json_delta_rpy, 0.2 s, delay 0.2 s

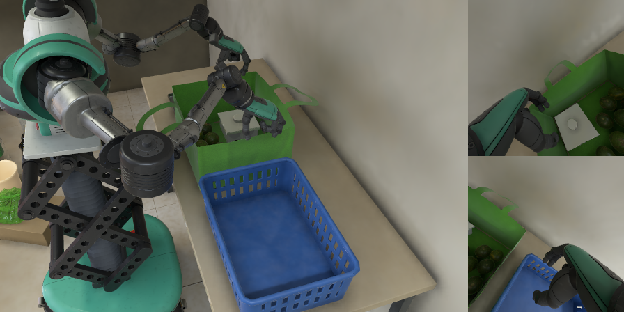R 487 -221 272, -1 -1 -100, 100 -1 -1, 58, tips 15 10 125, 24 83 125, 6 83 126, -10 41 66, -21 39 60. L 518 131 259, -1 0 -100, -100 1 1, 52, tips 16 -13 124, 23 -80 125, 6 -80 125, -10 -40 66, -21 -39 59. Base. Camera 146 -1065 990, 22 72 -66, 95 -30 0

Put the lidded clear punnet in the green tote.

{"done": true}
